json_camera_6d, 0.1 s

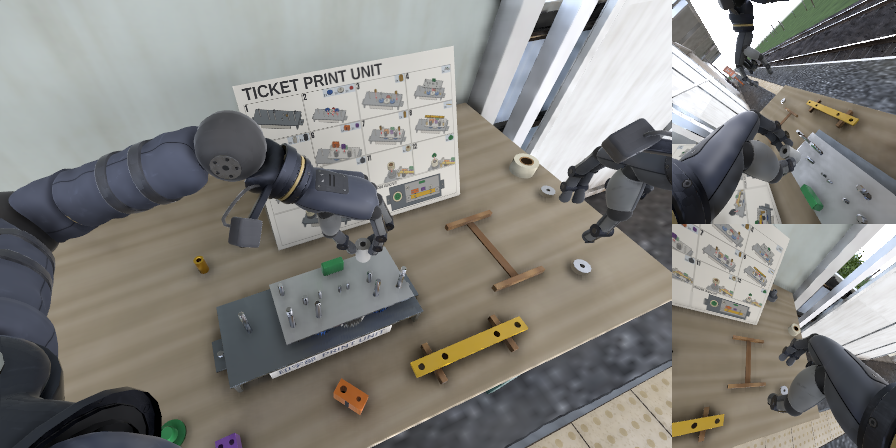R 329 -15 434, 0 64 77, 14 -76 63, 54, tips 15 12 124, 24 81 125, 6 81 125, -10 40 66, -21 39 59. L 38 30 466, 24 61 75, -97 18 17, 14, tips 15 -31 124, 24 -60 125, 6 -60 125, -10 -42 56, -22 -42 51. Base. Head 18 50. Camera 1379, 0 -64 -77
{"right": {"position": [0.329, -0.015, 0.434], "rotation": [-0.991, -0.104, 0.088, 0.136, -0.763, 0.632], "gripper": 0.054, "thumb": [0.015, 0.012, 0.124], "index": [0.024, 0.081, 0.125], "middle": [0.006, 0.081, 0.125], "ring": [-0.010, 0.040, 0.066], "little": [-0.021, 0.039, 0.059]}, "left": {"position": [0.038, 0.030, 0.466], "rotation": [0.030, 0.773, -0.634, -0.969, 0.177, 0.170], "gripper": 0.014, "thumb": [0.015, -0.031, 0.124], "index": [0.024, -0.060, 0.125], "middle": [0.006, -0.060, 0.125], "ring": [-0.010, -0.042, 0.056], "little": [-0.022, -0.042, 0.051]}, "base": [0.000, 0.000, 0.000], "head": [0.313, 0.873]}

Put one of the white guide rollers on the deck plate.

{"right": {"position": [0.328, -0.015, 0.434], "rotation": [-0.991, -0.104, 0.088, 0.136, -0.763, 0.632], "gripper": 0.054, "thumb": [0.015, 0.012, 0.124], "index": [0.024, 0.081, 0.125], "middle": [0.006, 0.081, 0.125], "ring": [-0.010, 0.040, 0.065], "little": [-0.021, 0.039, 0.060]}, "left": {"position": [0.049, 0.048, 0.478], "rotation": [0.031, 0.772, -0.634, -0.969, 0.179, 0.171], "gripper": 0.000, "thumb": [0.016, -0.047, 0.119], "index": [0.022, -0.052, 0.123], "middle": [0.005, -0.052, 0.122], "ring": [-0.010, -0.042, 0.057], "little": [-0.021, -0.042, 0.051]}, "base": [0.000, 0.000, 0.000], "head": [0.312, 0.873]}
